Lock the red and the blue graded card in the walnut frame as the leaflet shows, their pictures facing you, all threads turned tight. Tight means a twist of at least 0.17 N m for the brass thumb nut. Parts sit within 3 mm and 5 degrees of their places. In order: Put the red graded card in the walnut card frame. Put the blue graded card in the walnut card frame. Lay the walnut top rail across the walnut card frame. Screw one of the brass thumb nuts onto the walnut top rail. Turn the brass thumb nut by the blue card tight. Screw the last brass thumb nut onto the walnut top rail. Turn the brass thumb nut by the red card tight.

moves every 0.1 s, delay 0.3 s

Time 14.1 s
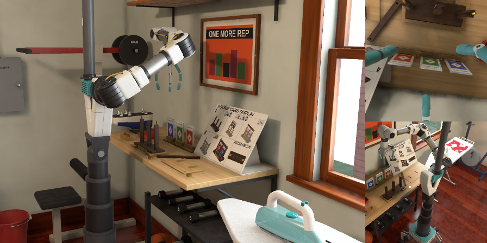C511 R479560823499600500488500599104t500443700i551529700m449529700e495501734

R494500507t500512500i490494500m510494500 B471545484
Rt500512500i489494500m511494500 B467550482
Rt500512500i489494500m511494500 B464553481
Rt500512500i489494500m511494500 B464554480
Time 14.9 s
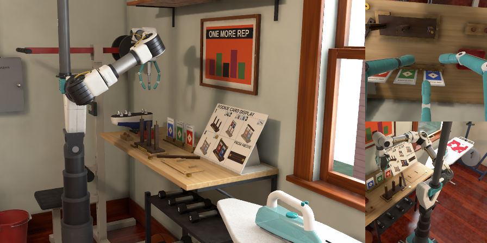C511 R449560839500600500497500600043t500474700i525515700m475515700e460501749

Rt500499500i499499500m501499500 B480530489
Rt500497501 B486520493
B493510497
hold
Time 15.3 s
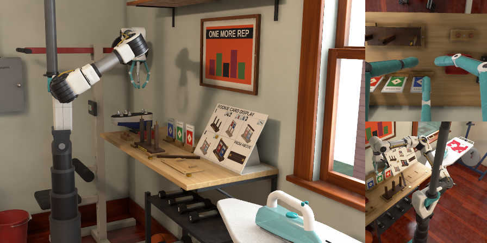C511 R434560848500600500501500600027t500481698i517510698m483510698e441501755

hold
hold
hold
hold
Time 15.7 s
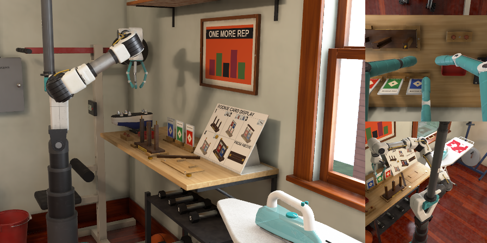C511 R432560850500600500502500600035t500476700i521512700m479512700e435501757

hold
hold
hold
hold
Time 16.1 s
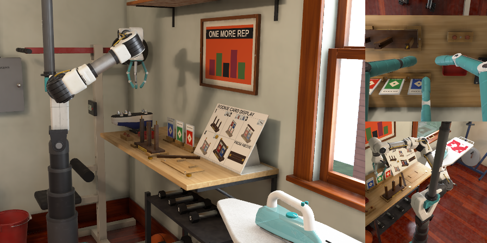C511 R432560849500600500502500600035t500476700i521512700m479512700e435501758

hold
R506503497
R516507493
R531514486
R543519481
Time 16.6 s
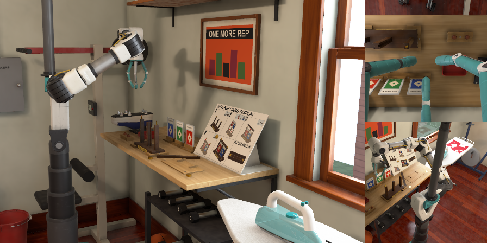C511 R432560849500600500502500600035t500476700i521512700m479512700e435501758

R552523477
R557526474e516521477
R559526473
R560527473
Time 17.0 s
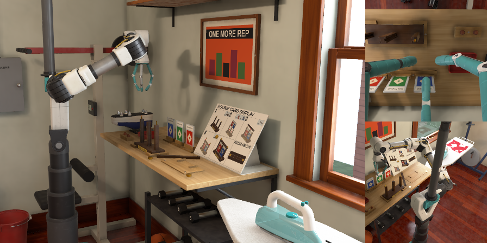C511 R442564844499600500502500600035t500476700i521512700m479512700e438505754

R561526473
R561528473
R561527473e510522486
R561527473e509521490
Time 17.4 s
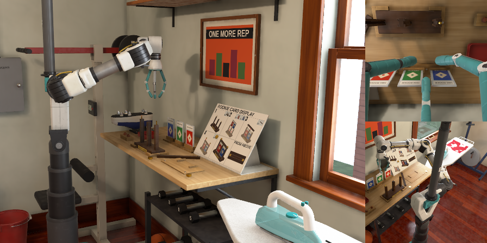C511 R462573835499600500502500600035t500476700i521512700m479512700e443512747

R561527473e508520493
R560526473
R557526474
R552523476
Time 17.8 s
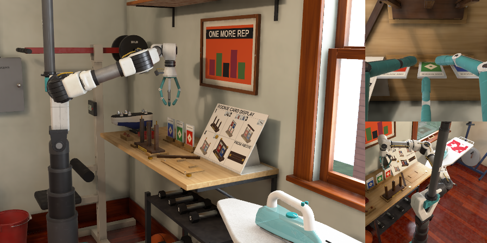C511 R482582826499600500502500600035t500476700i521512700m479512700e447519742

R542519481
R530513486
R517507493
hold
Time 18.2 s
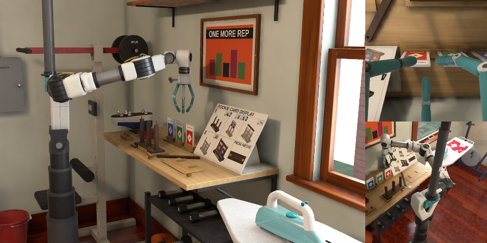C511 R500590818499600501502499600035t500476700i521512700m479512700e449526741

hold
R499499500
hold
hold
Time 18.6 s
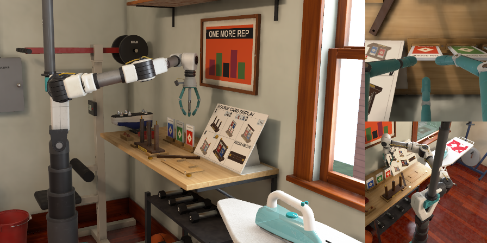C511 R507593815499600500502500600035t500476700i521512700m479512700e450529742

hold
hold
R497497502
R496497502
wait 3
R499507501t500502500i499499500m501499500
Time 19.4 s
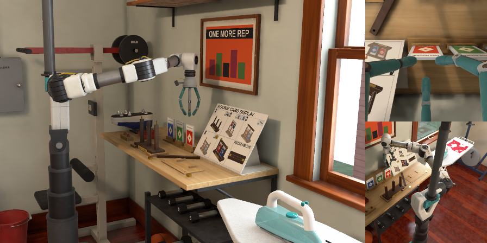C511 R507593815500600500502500600035t500476700i521512700m479512700e450529742

R500516500t500503499i496498499m504498499
R500527500t500512496i485491495m515491495e503512500
R501534500t500501500i499500500m501500500
R500535500t500508498i491495497m509495497
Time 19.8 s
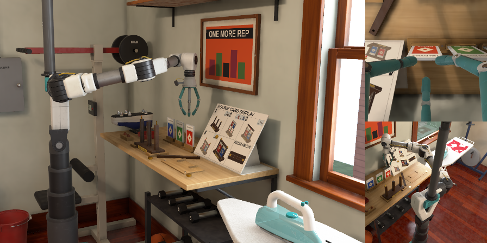C511 R506594815500600500502500600033t500477700i520511700m480511700e450529742

R499533500t500496502i506504503m494504503
R499526500
R498519501
R498511501
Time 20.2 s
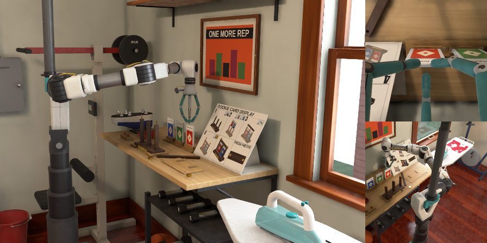C511 R507605815499600500502500600014t500485698i511506697m489506697e451533742

hold
hold
hold
hold
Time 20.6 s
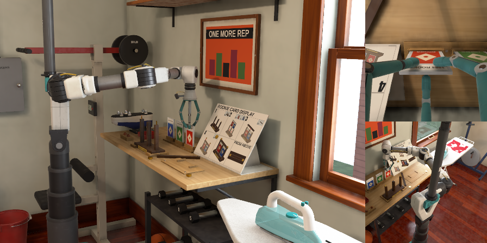C511 R507611815500600500502500600026t500481699i517510700m483510700e452537741

Rt500504500i495497500m505497500
hold
Rt500505500i495497500m505497500
Rt500504500i495497500m505497500
Rt500504500i495497500m505497500
Rt500504500i495497500m505497500
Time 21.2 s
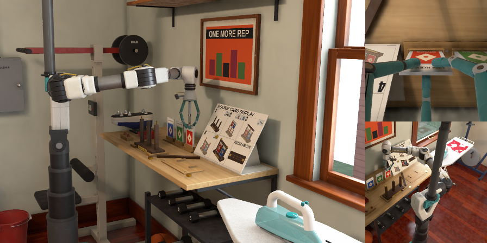C511 R507611815500600500502500600019t500484699i513508700m487508700e452537741

Rt500505500i499500499m501499499
Rt500505500
Rt500505500
Rt500501499i497498499m505497498
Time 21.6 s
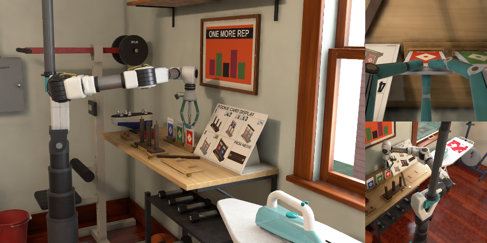C511 R507611815500600500502500600009t500488699i509505700m491506700e452537741

R498499501t500504497i492495497m511494496
Rt500508496i487493495m516491494
R498494501t500510496i487495495m516490493
R498485501i489497496
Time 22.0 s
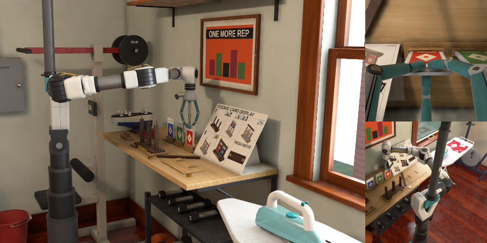C511 R507611815500600500502500600007t500492700i508505699m490506700e452537741

R496472501m515490494
R491458503m514490494e495478501
R480450506i489498496
R466449510
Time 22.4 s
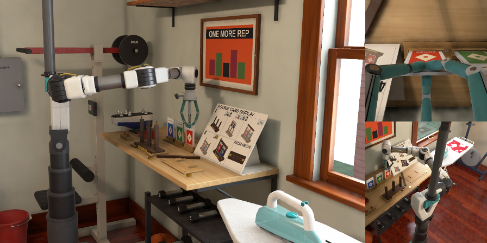C511 R507610815500600500502500600002t500493698i505502698m491506699e451537741

R453453514
R445459516
R440463518e493476495
R438465518499499500500e492476497
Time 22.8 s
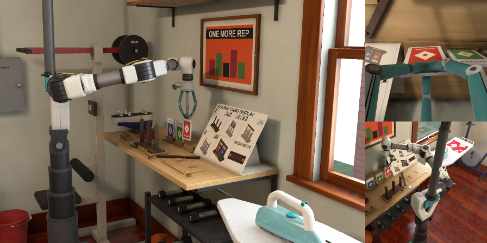C511 R502596817500600501502499600002t500494698i505502698m491506700e450529740

R438465518t500508498i488499497m514489494e492477500
R438466518e492478503
R438467517e491478503
R436469515500499501500t500508497i489494495m516491494e490477503
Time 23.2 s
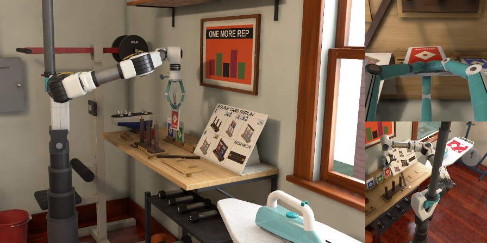C511 R485584822500600500502500600002t500494698i505502698m491506700e448521738

R437473508e491479498
R439481498e493483490
R448488491e495488485
R460495488e497493484
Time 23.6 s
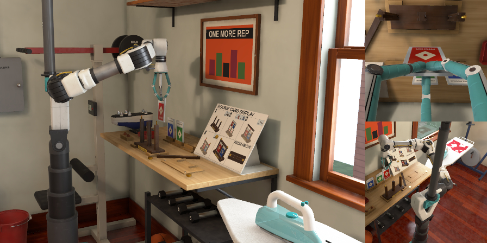C511 R465574828501600500501500600002t500494698i505502698m490506700e445513739

R474498490i489496495m514490493
hold
R493499498
hold
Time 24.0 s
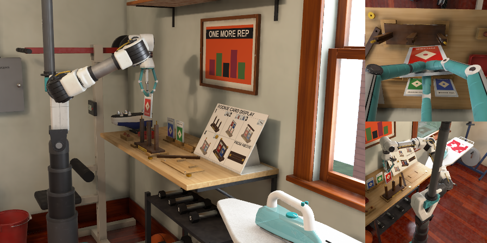C511 R448569826501600500501500600002t500494698i505501698m491506700e443508736

hold
hold
R498500501501501499500
R498503501502503498500
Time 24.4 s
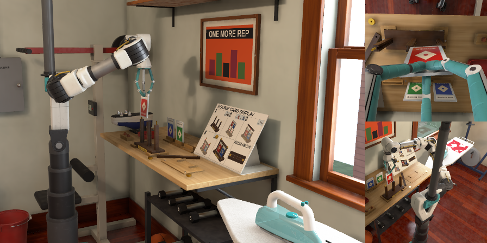C511 R445569825500600500501500600002t500494698i505501698m491506700e442508734

R497505500503504496500
R497506500503505495500
R497506500503505496500
R497505500503504497500
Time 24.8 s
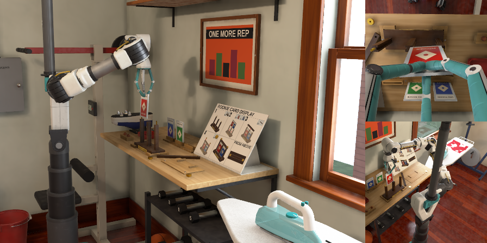C511 R445570825501600501502499600002t500494698i505501698m491506700e442508733

R498503501502503498500
Ri489497496m514489494
hold
hold
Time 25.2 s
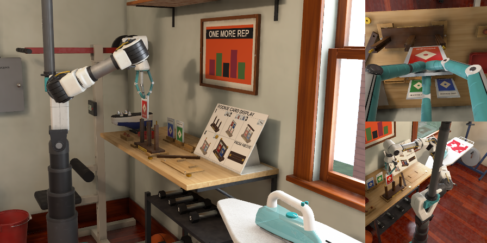C511 R445572825506600504507495600002t500494698i505501698m491506700e442508731

R499499501
R500500501
R500502501
R499503501
R498504501
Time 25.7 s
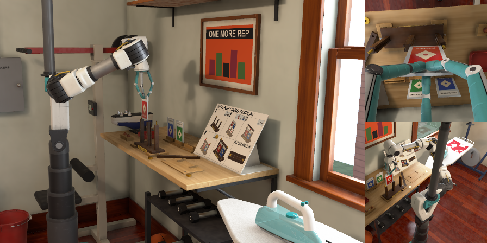C511 R445572825506600505508495600002t500494698i505502698m491506700e442508730

R498505501
R498508501
R498509501
R498507501
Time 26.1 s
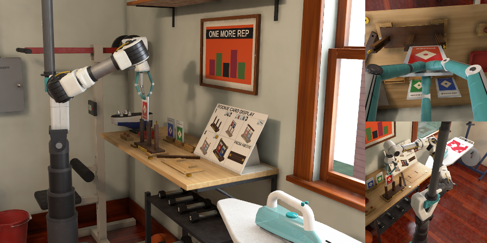C511 R445573825506600505508495600002t500494698i505502698m491506700e443508730

hold
hold
hold
R499499500
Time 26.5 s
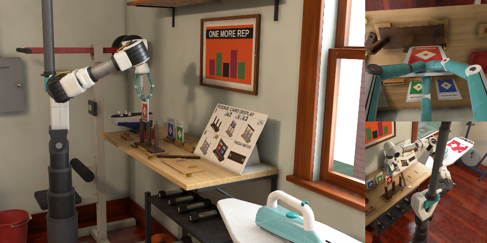C511 R445576825506600505508495600002t500494698i505502698m491506700e443510730

hold
R499503500
R498511501
R498523501e504509498
R498534501i489498496m514489493
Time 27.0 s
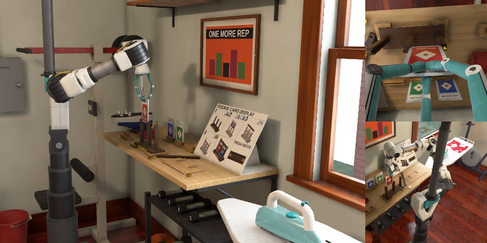C511 R445576825506600505508495600002t500494698i505502698m491506700e443510730

R498542500
R498548500
R498548500
R498545500
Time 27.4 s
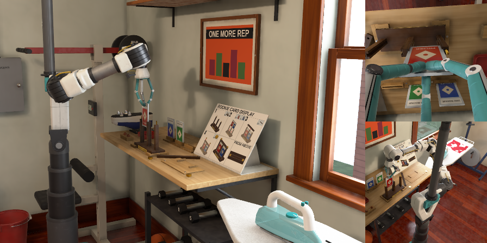C511 R445584825506600505508495600002t500494698i505502698m491506700e444512730

R498537501e506517499
R498528501
R498520501
R498514501
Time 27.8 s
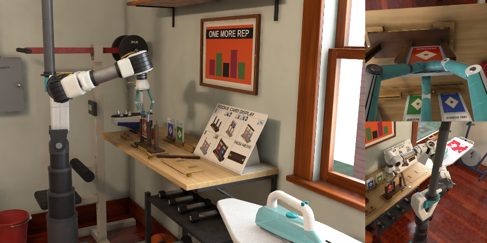C511 R445599825506600504508495600002t500494698i505502698m491506700e447520730

R499510500t500504498i494499498m507494497
Rt500501500i500500501m501500500
Rt500499500i501501500m499501500
Rt500498500i501501500m499500500
